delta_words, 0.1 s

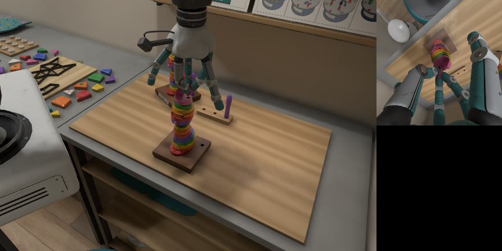R 11 330 531, 0 100 2, 51 -2 86, 5, tips 0 -11 145, 89 -29 145, 6 8 146, -6 8 146, -94 -30 144. Base. Camera 570, 2 65 76, 100 -3 0

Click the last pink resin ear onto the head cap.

R down 5 tipaway 0 open 17t500529476i500500500m485475478r515475478l496498497 B500500500
